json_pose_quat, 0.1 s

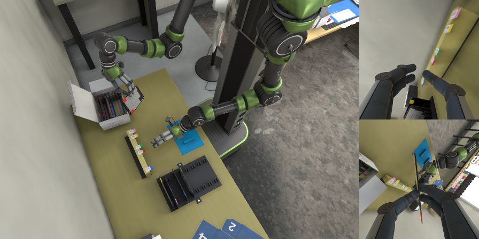R 534 -94 1057, -20 70 -68, -67 41 62, 0, tips 0 -8 144, 12 7 146, -12 6 146. L 539 127 902, 100 0 -3, -3 -22 -97, 13, tips 0 15 145, 12 -14 147, -12 -14 147. Base. Camera 673 537 1963, -25 -38 -89, -84 55 0
{"right": {"position": [0.534, -0.094, 1.057], "rotation": [0.054, -0.374, 0.838, 0.394], "gripper": 0.000, "thumb": [0.000, -0.008, 0.144], "index": [0.012, 0.007, 0.146], "middle": [-0.012, 0.006, 0.146]}, "left": {"position": [0.539, 0.127, 0.902], "rotation": [0.434, -0.563, 0.447, -0.543], "gripper": 0.013, "thumb": [0.000, 0.015, 0.145], "index": [0.012, -0.014, 0.147], "middle": [-0.012, -0.014, 0.147]}, "base": [0.000, 0.000, 0.000]}

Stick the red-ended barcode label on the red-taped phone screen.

{"right": {"position": [0.534, -0.093, 1.056], "thumb": [0.000, 0.006, 0.137], "index": [0.012, -0.005, 0.140], "middle": [-0.012, -0.007, 0.140]}, "left": {"position": [0.540, 0.123, 0.894], "rotation": [0.445, -0.541, 0.467, -0.540], "thumb": [0.000, 0.016, 0.146], "middle": [-0.012, -0.015, 0.147]}}
